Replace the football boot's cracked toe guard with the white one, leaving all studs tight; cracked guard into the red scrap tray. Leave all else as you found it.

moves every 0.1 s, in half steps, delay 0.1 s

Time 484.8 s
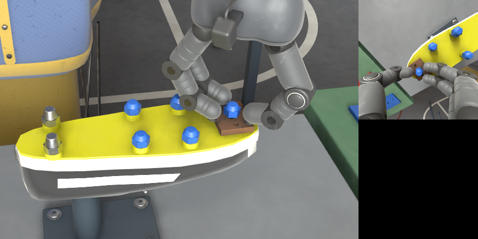C538 R520597381500600500410500544020t500478659i515521660m485520660e417463397

R500498500i500495500
Rt500504500i500495500m500495500
Rt500503500i500495500m500495500
Rt500503500i500495500m500495500
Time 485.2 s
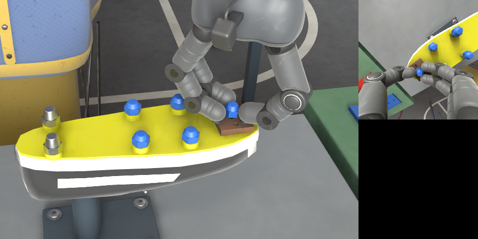C538 R521597380500600500410500544009t500484659i515515660m485516660e417463397

Rt500498500i500495500m500495500
Ri500498500m500495500
Ri500501500m500494500
Rt500503499i500499499m500499499
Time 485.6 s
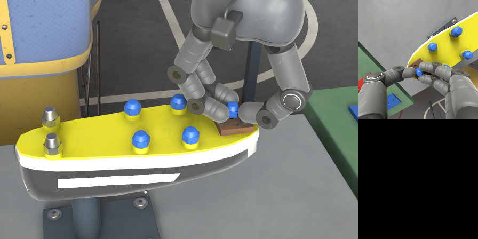C538 R520597381500600500410500544006t500483659i515511660m485511661e417463397

R502500501500498500500t500505498i500497499m500498498
Rt500505497i500496498m500498497
R500498503t500502498i500500499m500500498
Rt500497500i500506500m500505500
Rt500494500i500510500m500508500
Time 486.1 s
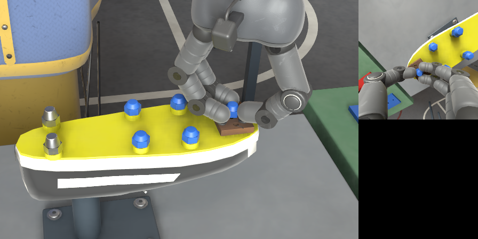C538 R521597381500600500410500544005t500485658i515511660m485512660e417463397

Rt500493500i500509500m500508500
Rm500506500
Rt500498500m500503500
Rm500501500
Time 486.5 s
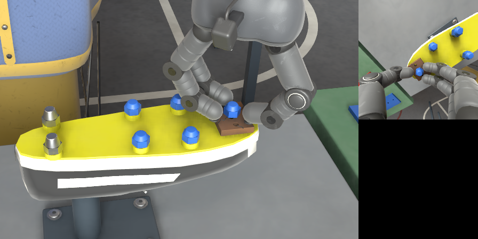C538 R521597381500600500410500544020t500478658i515520660m485520660e417463397

hold
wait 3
R500498500498502499500t500504500i500496500m500496500
Rt500505500m500495500
R499498502500502500500i500496500m500495500
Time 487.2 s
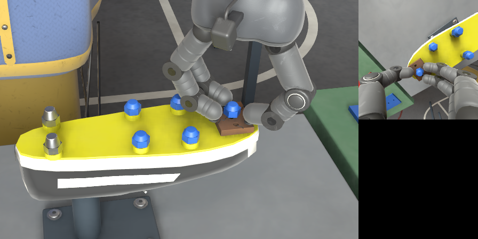C538 R521597380500600500410501544015t500481658i515518660m485518660e417463397

Rt500503500i500495500m500495500
Rt500503500m500495500
Ri500496500m500495500
Rt500503501i500495501m500495500
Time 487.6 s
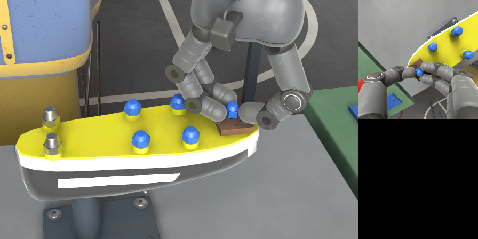C538 R521597380500600500411500545007t500484658i515513660m485513660e416463396

Rt500499500m500494499
Rt500498500i500495500m500494499
R500498503500498500500t500501499i500500499m500498499
R502498501t500504498i500499498m500498498
